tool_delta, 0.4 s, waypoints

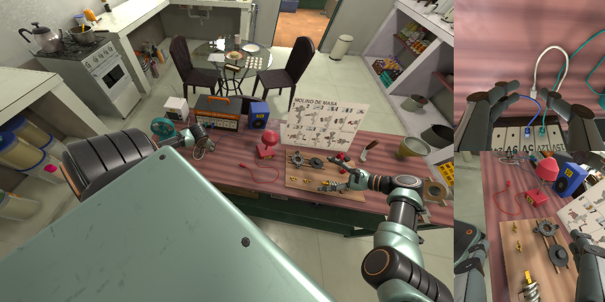R 449 626 292, -56 64 52, 45 -30 84, 126, tips 0 -75 146, 12 74 147, -12 74 147. L -122 712 498, 0 94 35, -98 -7 19, 31, tips 0 25 145, 12 -24 147, -12 -23 147. Base. Camera 772, 0 83 55, 100 0 0

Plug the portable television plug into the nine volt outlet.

R500500500500500500500 L501506533505510499490t500493499i500506499m500507499 B500500500
